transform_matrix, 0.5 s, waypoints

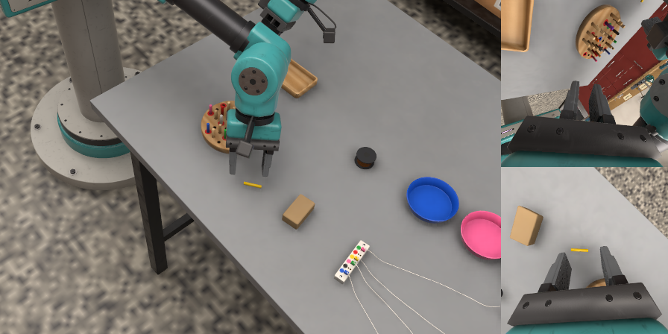R 881 -34 55, 28 -25 -93, -58 -82 4, 50. L 692 118 134, 0 -66 -75, 46 -66 59, 20. Camera 1395 -447 990, -45 36 -82, 57 82 5
right matrix: 0.768 -0.576 0.279 0.881 -0.522 -0.817 -0.246 -0.034 0.370 0.043 -0.928 0.055; gripper: 0.050
left matrix: 0.889 0.458 0.001 0.692 0.343 -0.665 -0.663 0.118 -0.303 0.590 -0.748 0.134; gripper: 0.020

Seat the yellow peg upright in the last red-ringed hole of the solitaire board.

right matrix: 0.704 -0.634 0.321 0.902 -0.571 -0.774 -0.274 -0.037 0.422 0.009 -0.906 0.033
left matrix: 1.000 0.016 0.006 0.690 0.016 -0.814 -0.581 0.120 -0.004 0.581 -0.814 0.135
